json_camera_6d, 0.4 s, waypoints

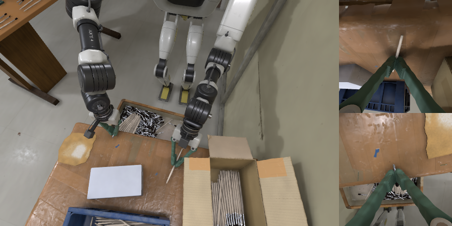R -244 82 767, -4 53 85, -98 -18 7, 0. L 26 199 707, -28 83 49, 89 41 -19, 0. Camera 739, 2 -46 -89
{"right": {"position": [-0.244, 0.082, 0.767], "rotation": [-0.193, 0.829, -0.525, -0.981, -0.183, 0.071], "gripper": 0.000}, "left": {"position": [0.026, 0.199, 0.707], "rotation": [0.354, -0.381, 0.854, 0.893, 0.410, -0.187], "gripper": 0.000}}

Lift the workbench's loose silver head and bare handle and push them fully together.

{"right": {"position": [-0.241, 0.062, 0.772], "rotation": [-0.195, 0.853, -0.484, -0.980, -0.182, 0.075], "gripper": 0.018}, "left": {"position": [0.025, 0.200, 0.707], "rotation": [0.354, -0.381, 0.854, 0.893, 0.410, -0.187], "gripper": 0.000}}
